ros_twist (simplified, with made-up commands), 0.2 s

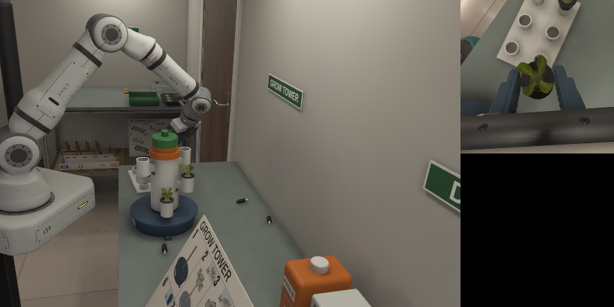R 309 474 1007, -53 20 -82, 35 94 1, 38. Base. Camera 899 -809 1509, -26 90 -36, 95 30 6

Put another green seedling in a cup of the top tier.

twist: {linear: {x: 0.092, y: -0.068, z: 0.086}, angular: {x: -0.04, y: 0.01, z: 0.70}}
gripper: {position: 0.037}
cmd_vel: {linear: {x: 0.000, y: 0.000}, angular: {z: 0.00}}
